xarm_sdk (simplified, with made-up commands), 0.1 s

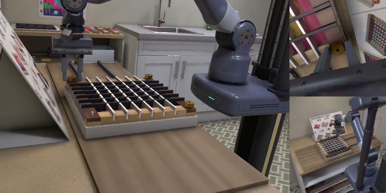R 645 16 79, 0 0 -100, 100 1 0, 33. Base. Camera 740 858 329, -35 -87 -34, -94 34 9
arm.set_servo_cartesian([645.2, 15.6, 78.9, -180.0, 0.1, 90.7])
arm.set_gripper_position(253)
base.move(0.0, 0.0, 0.0)

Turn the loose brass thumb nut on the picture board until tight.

arm.set_servo_cartesian([644.9, 15.9, 78.9, -179.9, 0.1, 90.7])
arm.set_gripper_position(0)
base.move(0.1, 0.0, 0.0)
